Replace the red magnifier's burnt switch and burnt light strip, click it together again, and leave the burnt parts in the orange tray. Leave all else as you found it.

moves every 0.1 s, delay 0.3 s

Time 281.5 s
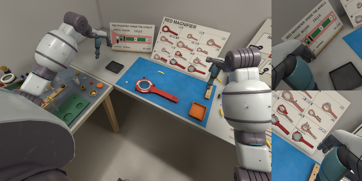C553 R608630370500600501546499589119t521486652i530630654m506630655e602631247 L446626429499600500454500411119t521513652i530370654m506370654e383612314

hold
Le492492501
Le481480502
Le475472502
Le475470502
Le476469503
Le478468503
L499500500e480467503
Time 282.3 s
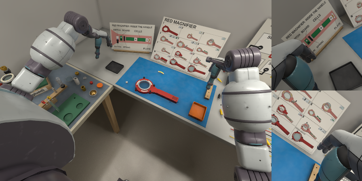C553 R608630370500600501546499589119t521486652i530630654m506630655e602631247 L446626429499600500454499411119t521514652i530370654m506370654e376605315

Le482467503
Le484468504
Le486469504
Le489470504
Le491471504
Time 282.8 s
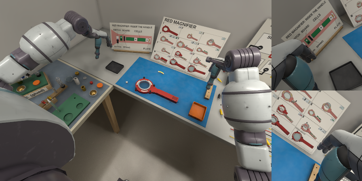C553 R608630370500600500546499589119t521486652i530630654m506630655e602631247 L446626429499600500454499411119t521514652i530370654m506370654e364584318

Le492473504
Le494477504
Le495477504
Le496477504
Le497482503
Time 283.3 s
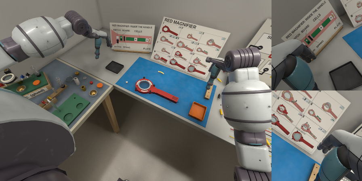C553 R608630370500600500546500589119t521486652i530630654m506630655e602630247 L446626429499600500454499411119t521514652i530370654m506370654e359572320

Le498484503
Le498485502
Le498486502
Le499488502
Le499489502
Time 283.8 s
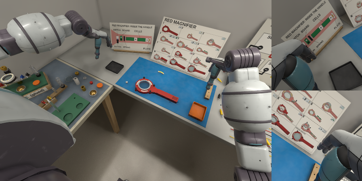C553 R608630370500600501546499589119t521486652i530630654m506630655e602631247 L446626429499600500454500411119t521514652i530370654m506370654e358561321

Le499487502
hold
Le500491502
Le500489502
hold
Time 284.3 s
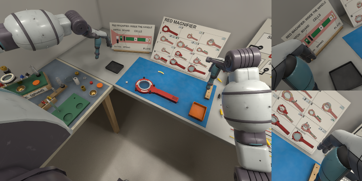C553 R607630370500600500546499589119t521486652i530630654m506630655e602631247 L446626428499600500454500411119t521514652i530370654m506370654e357554323

Le500492501
hold
Le500493501
hold
hold
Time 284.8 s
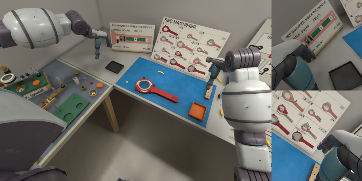C553 R608630370500600501546499589119t521486652i530630654m506630655e602631247 L446626429500600500454500411119t521514652i530370654m506370654e357549324

hold
hold
R500499500 L500499500
R500498500 L500498500
R500498500e502505504 L500498500e499502500
R500499500e503509507 Le498505500
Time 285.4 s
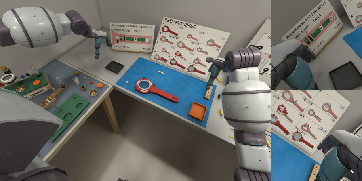C553 R608630370500600501546499589119t521486652i530630654m506630655e602631247 L446626429500600500454500411119t521514652i530370654m506370654e357548324

R500500500e504513508 L500500500e497509500
Re505513511 Le497509499
Re505515512 Le497511500
Re506518514 Le497513500
Re506518516 Le497514499
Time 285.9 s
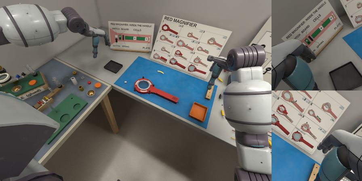C553 R605623366500600501546499589119t521486652i530630654m506630655e601630246 L444620424499600500454500411119t521514652i530370654m506370654e354546320

R500499500e506518516 Le497516499
Re506517516 Le498516499
Re505517516 Le498517499
R500499500e505516516 L500500501e499517500
R501500500e505515515 L500501500e499517500
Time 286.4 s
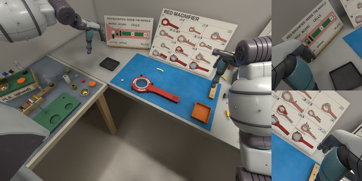C553 R602611359500600501546499589119t521486652i530630654m506630655e600626245 L441607418500600500454500411119t521514652i530370654m506370654e349540313

Re505514514 Le499517500
R500500500e504512513 L499501500e499515500
R500501500e503509510 Le500512500
R500501500e502507508 Le500510500
R500501500e501506506 Le500508501
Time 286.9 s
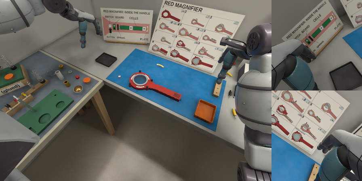C553 R599597354500600501546499589119t521486652i530630654m506630655e601621250 L438593413500600500454500411119t521514652i530370654m506370654e346536308

Re501504504 L500502500
hold
hold
hold
hold
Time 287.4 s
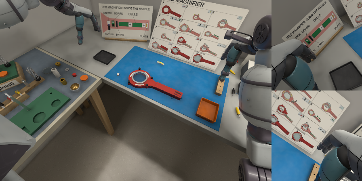C553 R599593353500600501546499589119t521486652i530630654m506630655e601619251 L437589412500600500454500411119t521514652i530370654m506370654e345535306

B498501500
B491507500
L500500499 B480515500
B469523500
B463527500
B463527500
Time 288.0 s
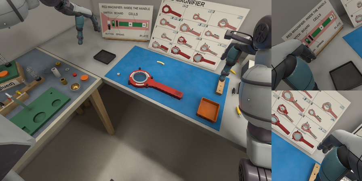C553 R598593353500600500546500589119t521486652i530630654m506630655e600619251 L437589411499600500454499411119t521514652i530370654m506370654e344535306

B469523500
B479516500
B491507500
hold
hold
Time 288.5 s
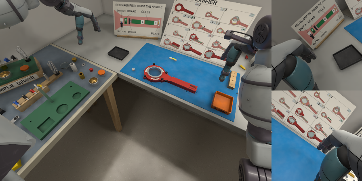C553 R599592353501600501546499589119t521486652i530630654m506630655e601619252 L437589412500600500454500411119t521514652i530370654m506370654e346535307

hold
hold
hold
hold
hold
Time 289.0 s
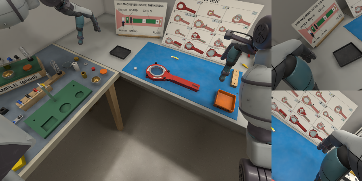C553 R599593353500600500546500589119t521486652i530630654m506630655e600619251 L437589411499600500454499411119t521514652i530370654m506370654e345535306

hold
hold
hold
hold
hold
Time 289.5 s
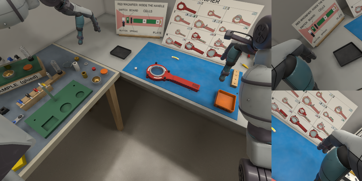C553 R599593353500600501546499589119t521486652i530630654m506630655e601619251 L437589411500600500454500411119t521514652i530370654m506370654e345535306

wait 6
L500499500
hold
Le500498501
hold
hold
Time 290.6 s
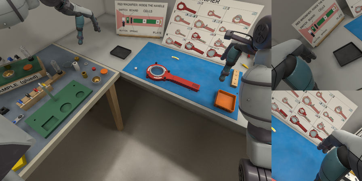C553 R599593353500600501546499589119t521486652i530630654m506630655e601619251 L437589411500600500454500411119t521514652i530370654m506370654e345535307

hold
hold
hold
Le499500501
Le499500501
Le499500501
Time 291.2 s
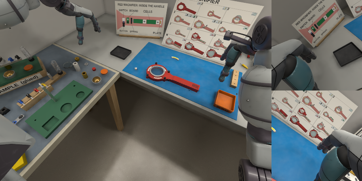C553 R599593353500600501546499589119t521486652i530630654m506630655e601620251 L437589412500600500454500411119t521514652i530370654m506370654e345535307

Le499500501
Le500500501
Le499499501
hold
hold
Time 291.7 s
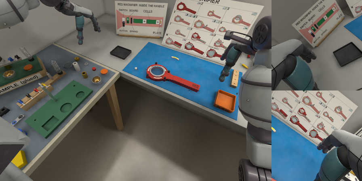C553 R599593353500600501546499589119t521486652i530630654m506630655e601619251 L437589412500600500454500411119t521514652i530370654m506370654e345535307

R499500500
R495498502e503497501
R488496505501500499500e508493502
R481494507502500499500e513489502
R474495508502499500500e516485503
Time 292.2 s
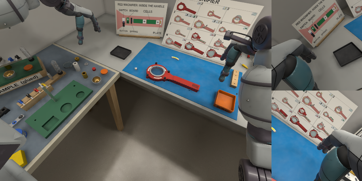C553 R598593353500600501546499589119t521486652i530630654m506630655e601619251 L437589412500600500454500411119t521514652i530370654m506370654e345535307

R469496508502499500500e520481503
R467500506502500500500e523478503
R466505503e524476502
R467510500500501501500e524475501
R471514497499502501500e524474500
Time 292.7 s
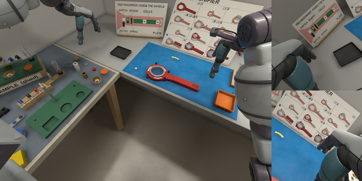C553 R585591357502600504546496589119t521486652i530630654m506630655e611610253 L437589412500600500454500411119t521514652i530370654m506370654e345535307

R477518494499502502500e523476498
R482520492498502502500e520478496
R487519491498503502500e517481496
R492515492498503502500e513485497
R496511494e509490497
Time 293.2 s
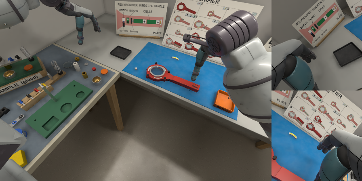C553 R570598356502600503548497587119t521486652i530630654m506630655e623596253 L437589412500600500454500411119t521514652i530370654m506370654e345535307

R498505497e505494499
R500502499
R500501499
hold
hold
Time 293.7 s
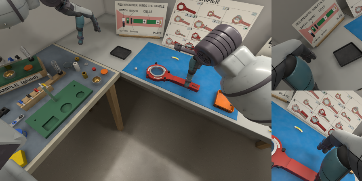C553 R567604353500600501551499586119t521486652i530630654m506630655e627592252 L437589412500600500454500411119t521514652i530370654m506370654e345535307

R500501500t500502501i500498501m500497500 L505501498500502500500t500498501i500502501m500503500
Rt500506501i500494501m500494500 L511502495500504500500t500496501i500505501m500505500
R500501500t500509501i500491501m500491500 L518503492500506500500i500504501m500505500
R500501500t500510501i500490500m500489500 L523503490500508500500t500495501i500505500m500505500
R500502500t500510500i500490500m500489500 L527504489500510500500t500494500i500505500m500505500
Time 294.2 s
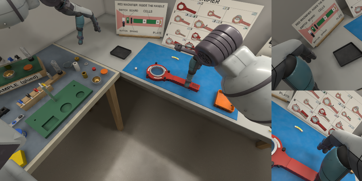C553 R567604352500600500551500586119t521488652i530628654m506629654e627592252 L439589411500600500452500412119t521512652i530372654m506371654e346535307

Rt500511500i500490500m500489500 L530504487500511500500t500494500m500505500
Rt500511500i500490500m500489500 L533505485500512500500t500496500i500504500m500505500
R500501500t500511500i500489500m500489500 L534506485500513500500t500495500i500504500m500505500
Rt500511500i500489500m500489500 L534506485500513500500t500495500i500504500m500505500
R500501500t500510500i500489500m500489500 L535506484499513500500t500495500i500504500m500505500
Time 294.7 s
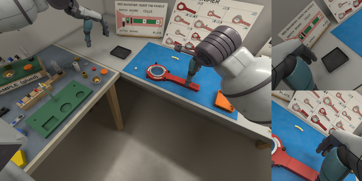C553 R567605352500600500551500586092t522502653i530613655m506614654e627592252 L451591406499600500439500420105t522504653i530380655m506379654e348537311

R500501500t500510500i500489500m500489500 L534505484499512500500t500495500i500504500m500505500e514506516
R500502500t500509500i500495500m500495500 L534505485500512499500t500495500i500504500m500505500e515505516
R500503500t500507500i500495500m500495500 L535505485500513499500t500495500i500504500m500505500
R500504500t500502500i500497500m500497500 L534506485500513500500t500495500i500504500m500505500
R500503501t500498500i500499500m500499500 L534505485500512500500t500496500i500504500m500505500
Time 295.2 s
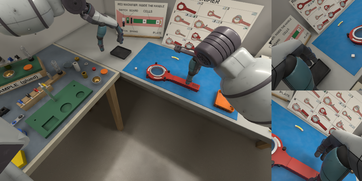C553 R566606352500600500551500586059t522518653i530596655m506597655e627592252 L469594397499600500422499437091t522498653i530386655m506386654e355542319

R500503500t500505499i500495499m500498499 L535505485499512499500t500496500i500504500m500505500
R500503500t500501500i500499500m500499500 L535505484499513499500t500496500i500504500m500505500
R500503500t500503500i500497500 L534505484500513500500t500496500i500504500m500505500e521507518
R500504500t500499500i500502500 L534506485500512500500t500496500i500505500m500505500
R500504500 L535505485500512500500t500496500i500505500m500505500
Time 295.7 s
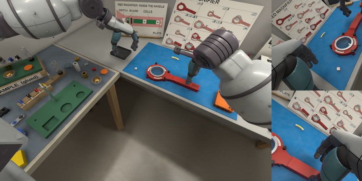C553 R567608353500600500551500586049t522523653i530591655m506592654e627593251 L488597389500600500410500457078t522491653i530392655m506394654e364547328

R500503500 L535505485500513500500t500496500i500505500m500505500
R500503500 L534505485500513500500t499496500i500505500m500505500
R500503500 L534506485499512500500t499496500i500505500m500505500
R500502500 L534506484500512499500t500496500i500505500m500505500e527509515
R500502500 L535505484500513499500t500496500i500505500m500505500e528507515
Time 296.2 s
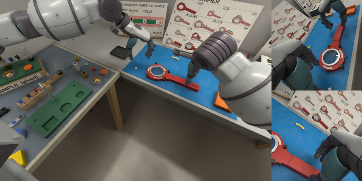C553 R566609353500600500551500586046t522525653i530591654m506591654e627594250 L509600380499600500402499483063t522485653i529400655m506402654e380554339

L535505485500513500500t500496500i500505500m500505500
R500502500 L534506485500512500500t500496500i500505500m500505500
R500502500 L533505485500512500500t500496500i500505500m500505500
R500502500 L531505486500511500500t500496500i500505500m500505500
R500501500 L528506487500510500500t500496500i500506500m500505500
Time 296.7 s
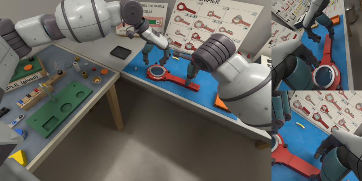C553 R567610353500600500551500586047t522525653i530591654m506591654e627595250 L528604372500600500400500506050t521479653i529407655m506410654e396559348

R500501500 L523508490500508500500t500495500i500506500m500505500e523505507
R500502500 L518508492500507499500t500495500i500506500m500505500e518503505
L511508495500504499500t500495500i500506500m500505500
R500502500 L505510497500502500500t500495500i500506500m500505500
L501506499t500495500i500506500m500505500
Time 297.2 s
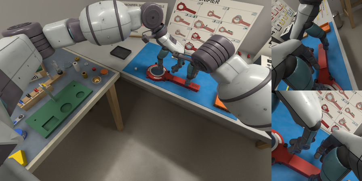C553 R566611353500600500551500586047t522525653i530591654m506591654e626595250 L541607365499600500403499524037t522474653i529415655m506417654e408562352

Lt500495500i500506500m500505500
Lt500495500i500506500m500505500
Lt500495500i500506500m500505500
Lt500495500i500506500m500505500
Lt500495500i500506500m500505500
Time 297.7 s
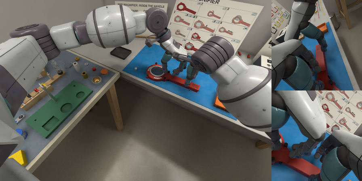C553 R567612353500600500551500586047t522525653i530591654m506591654e627595249 L545610364500600500404500528020t522466653i529425655m506425655e412564352

Lt500495500i500506500m500505500
Lt499494500m500505500
Lt499494500
Lt500494500e499491502
Lt500494500e498483504
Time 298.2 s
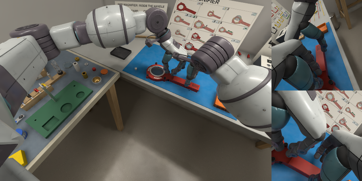C553 R567612353500600500551500586047t522525653i530591654m506591654e627595249 L545610364500600500404500528005t522458653i529434655m506433655e411564353

Lt500498500i500501500e497480504
Lt501491497i500506497m500503498e498479504
Lt502485494i500511495m500505497e499481503
L499500501t503477491i500515493m500507496
Lt502485495i500511496m500503499
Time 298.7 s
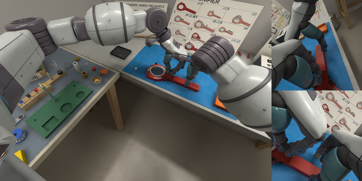C553 R567612353500600500551500586047t522525653i530591654m506591654e627595249 L545610364500600500404500528000t521452654i529435655m506435655e411556354

L500501500t501494498i499505498m500500501
Lt500501500i499501500m500498502
Lm500498501
Lt500500499m500499500
R499501499499500500500 L496500500
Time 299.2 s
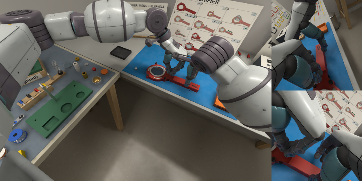C553 R567612353500600500551500586047t522525653i530591654m506591654e627595249 L545610364500600500404500528000t521450653i530435655m506438654e411554355

R497504498 L492500499
R497507499500500499500 L492503499
R498510499 L496508499
R500511500 L499511500
R501510500 L501511501
R500507500 L501510500t501498500i500502499
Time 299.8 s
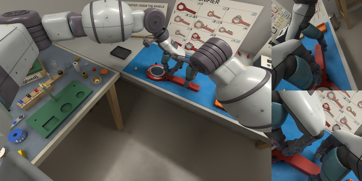C553 R566614352501600500551500586047t522525653i530591654m506591654e626597249 L542611364500600500404500528000t521451652i530436655m506437654e408554354

R500504500 L500510500t501497500
R500502500 L499511500
L499514500t501490497i499506498m500502499e500502500
L499515500t503478492i499515494m500506497
Lt505467486i498521490m501510495
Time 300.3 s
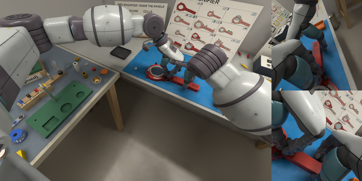C553 R566618352501600500551500586047t522525653i530591654m506591654e626598248 L543615364500600500404500528000t521451653i530436654m506437654e409556354

Lt505469486
L498515499m501507496
hold
hold
R501501502
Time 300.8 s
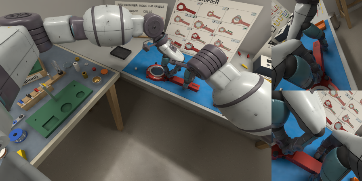C553 R566618352501600500551500586047t522525653i530591654m506591654e626598248 L543615364501600500404501527000t521447652i532438654m506440653e409555354

R501501503
hold
hold
hold
Rt500504500i500497500m500496500 L498516499
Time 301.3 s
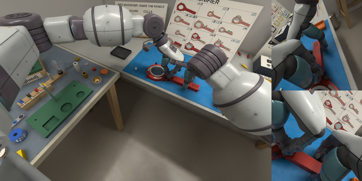C553 R566618353501600500551500586047t522525653i530591654m506591654e626598248 L543615364501600500404501527000t521447652i532438654m507440653e409556354

Ri500496500m500495500 L498517499t505472487
Rt500504500i500496500m500495500 L498518499
Rt500504500i500496500m500495500
Ri500496500m500495500
Rt500503500i500496500m500495500
Rt500503500i500496500m500495500 Li497518491
Rt500499500i500496500m500501500
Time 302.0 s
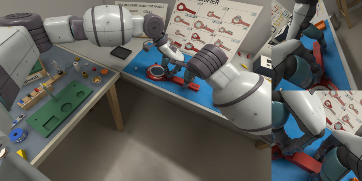C553 R566618353501600500551500586037t522529653i530587654m506586654e626598249 L543615365501600501404501527000t520447652i532438654m507440653e409556354

Ri500499500m500501499 L498518500
Rt500511498i500494499m500495498
R501500503t502524494i500486496m500490497
R501498503t503532490i500480493m500487496
R501496502
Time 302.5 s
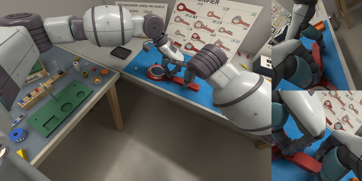C553 R566618353501600500551499586033t522530653i530583655m506584655e626598249 L543615364501600500404501528000t518447652i528438654m506439653e409556354

R501494502t503532489i499480493m501487495
R501497502m501487496e502495503
R501498503 Li501519491
R501498502
R501497502
